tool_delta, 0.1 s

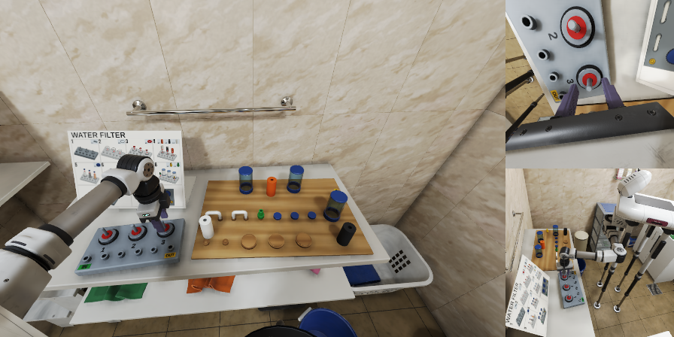R -294 530 379, 0 100 0, -15 0 99, 44. Base. Head 20 39. Camera 1427, 0 63 78, 100 0 0

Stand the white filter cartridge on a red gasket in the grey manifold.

R497499475500500499500 B500500500
